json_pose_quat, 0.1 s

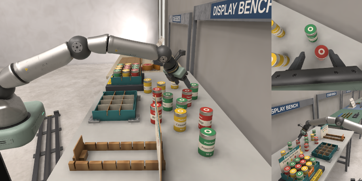R 879 -14 125, 58 24 -78, 38 -92 0, 70. Base. Camera 467 -835 449, 18 91 -36, 98 -21 -5
{"arm": {"position": [0.879, -0.014, 0.125], "rotation": [0.065, -0.925, -0.183, -0.325], "gripper": 0.070}, "base": [0.000, 0.000, 0.000]}

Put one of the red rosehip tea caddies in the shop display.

{"arm": {"position": [0.900, -0.022, 0.124], "rotation": [0.076, -0.913, -0.202, -0.347]}}
